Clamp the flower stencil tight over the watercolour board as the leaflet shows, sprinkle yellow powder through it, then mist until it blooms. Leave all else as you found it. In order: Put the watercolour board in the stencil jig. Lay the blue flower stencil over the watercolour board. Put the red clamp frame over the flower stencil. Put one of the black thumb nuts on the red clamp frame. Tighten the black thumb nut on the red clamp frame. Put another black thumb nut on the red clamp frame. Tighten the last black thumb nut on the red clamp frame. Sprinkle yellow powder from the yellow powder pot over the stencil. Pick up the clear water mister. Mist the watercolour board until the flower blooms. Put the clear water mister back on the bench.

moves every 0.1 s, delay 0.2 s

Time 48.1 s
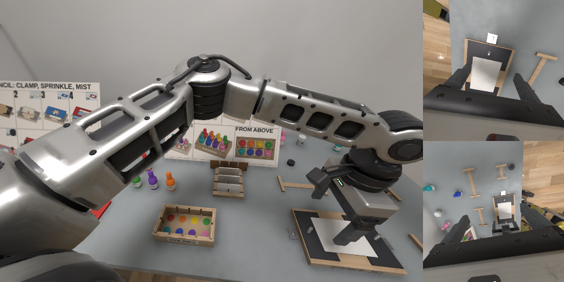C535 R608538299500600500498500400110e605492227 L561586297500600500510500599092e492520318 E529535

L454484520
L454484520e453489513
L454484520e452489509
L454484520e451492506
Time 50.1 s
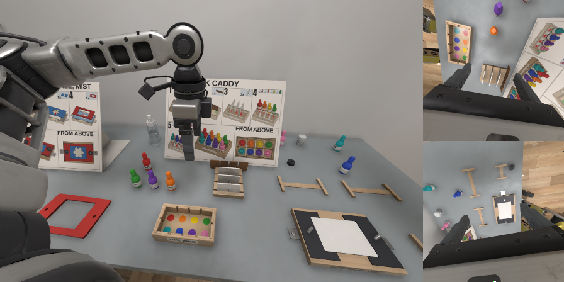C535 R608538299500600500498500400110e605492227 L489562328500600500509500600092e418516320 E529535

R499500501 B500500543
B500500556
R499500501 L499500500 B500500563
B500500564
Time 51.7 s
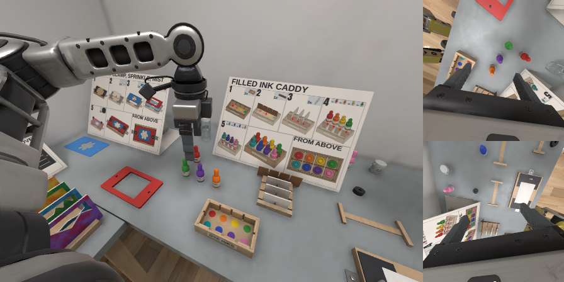C535 R608538299500600500498500400110e605492227 L490562328500600500509500600092e418516320 E529535

L476502530500480500500
L471502536500476500500
L468502539500474500500
L467502539500473500500
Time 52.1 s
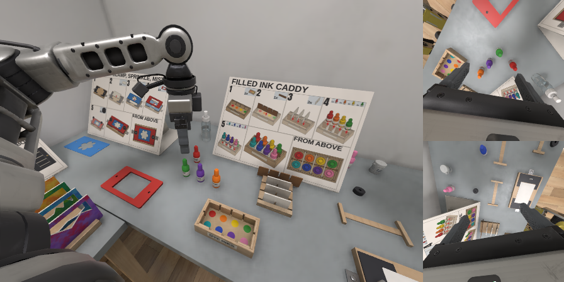C535 R608538299500600500498500400110e605492227 L480562340500600500482500598100e413520317 E529535

L465503539501472500500e489504493
L463503537501472501500e491503494
L461503534500471501500e491505494
L458504531500470500500e491506494
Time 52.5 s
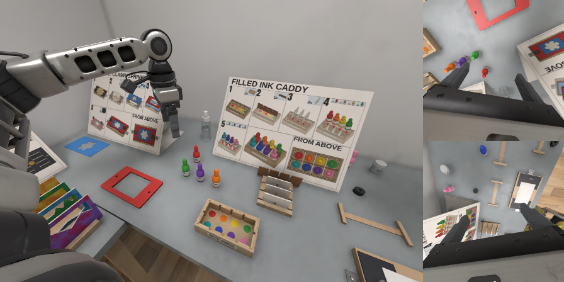C535 R608538299500600500498500400110e605492227 L465564357500600500444500583100e408523315 E529535

L456504528501468500500e491506494
L454504525501466500500e491504493
L453505522500466500500
L452505519500467501500
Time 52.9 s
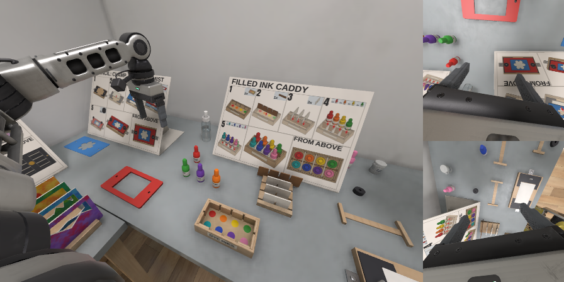C535 R608538299500600500498500400110e605492227 L446565369500600500412501547100e404525312 E529535

L451507517500467501500
L451507516501466501500
L451509514501466500500
L451511511501466500500
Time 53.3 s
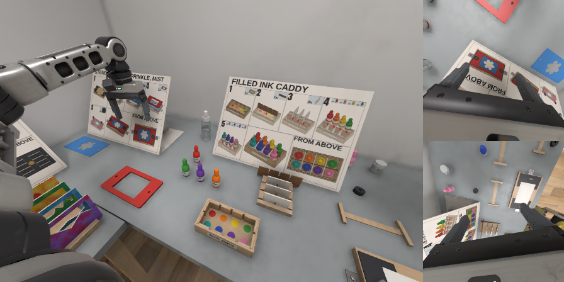C536 R608538299500600500498500400110e605492227 L424568377500600500400500497100e402527310 E529535

L450515507500466501500
L451517503500465501500
L452520499500465500500
L453522497501466500500
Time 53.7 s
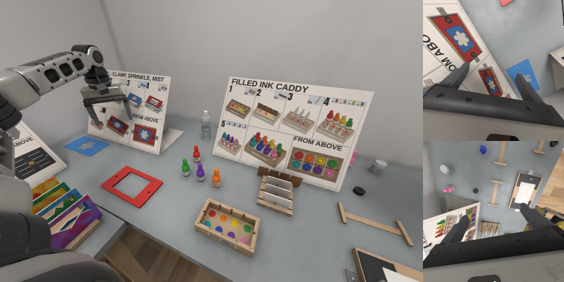C536 R608538299500600500498500400110e605492227 L402574380500600499415500447100e400529309 E529535

L456522496501468501500
L460521496500470501500e501502500
L468519497500477500500
L478518498500486500500
